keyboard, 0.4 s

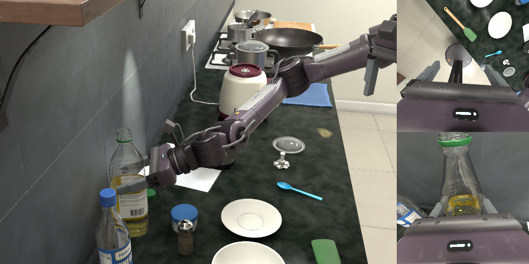R -170 578 837, -94 34 -6, -6 0 100, 74. L 366 330 736, 0 100 0, -56 0 83, 110. Camera 1635, 0 48 88, 100 0 0

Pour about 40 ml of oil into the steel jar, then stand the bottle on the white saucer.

R> d1 r6 x6
